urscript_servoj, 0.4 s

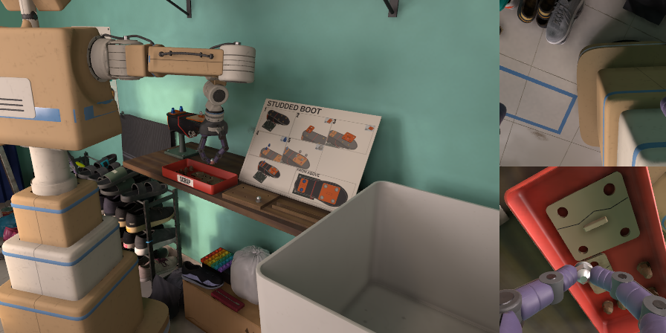R joints 88 91 -98 131 -71 -6 1, 253 -424 833, 13 13 -98, -60 80 2, 7, tips 0 -12 145, 0 12 146. L joints 3 17 -35 119 35 -115 94, 273 218 727, 0 0 -100, 0 -100 0, 126, tips 0 75 146, 0 -74 147. Torso joints 460. Base. Camera -911 -860 1269, 91 24 -35, 26 -97 0
servoj([1.5402, 1.5874, -1.7082, 2.2804, -1.2370, -0.1121, 0.0218]) # right
rq_move(240) # right
set_thumb([0.000, -0.012, 0.145]) # right
set_index([0.000, 0.012, 0.146]) # right
servoj([0.0543, 0.2885, -0.6194, 2.0852, 0.6176, -2.0067, 1.6339]) # left
rq_move(0) # left
set_thumb([0.000, 0.075, 0.146]) # left
set_index([0.000, -0.074, 0.147]) # left
set_torso([0.460])
set_base([0.000, 0.000, 0.0000])

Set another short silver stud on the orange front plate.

servoj([1.7834, 1.2424, -1.7567, 2.3232, -1.3762, 0.0363, -0.1302]) # right
rq_move(255) # right
set_thumb([0.000, 0.007, 0.135]) # right
set_index([0.000, -0.018, 0.129]) # right
servoj([0.0508, 0.2868, -0.6174, 2.0827, 0.6178, -2.0020, 1.6310]) # left
set_torso([0.462])
set_base([0.000, 0.000, 0.0004])
